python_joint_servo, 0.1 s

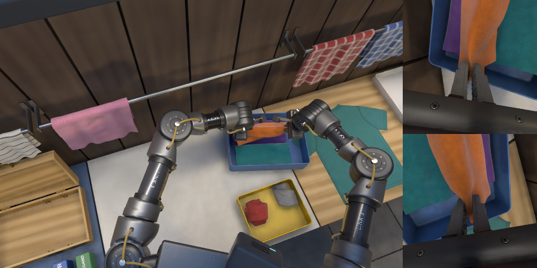R joints 94 18 -107 68 -64 -1 38, 693 -182 144, 28 7 -96, 93 22 29, 10. L joints 95 0 -108 70 -66 -5 83, 645 15 144, 31 -5 -95, -93 -22 -29, 8. Torso joints 720. Camera 82 76 1284, 41 8 -91, 19 -98 0
right.servo_j([1.645, 0.323, -1.862, 1.194, -1.111, -0.019, 0.664])
right.gripper.move(0.010)
left.servo_j([1.661, -0.003, -1.879, 1.214, -1.157, -0.091, 1.453])
left.gripper.move(0.008)
torso.move(0.720)

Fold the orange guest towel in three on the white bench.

right.servo_j([1.661, 0.331, -1.855, 1.215, -1.124, -0.019, 0.675])
right.gripper.move(0.006)
left.servo_j([1.677, -0.002, -1.874, 1.222, -1.169, -0.084, 1.459])
left.gripper.move(0.005)
torso.move(0.695)
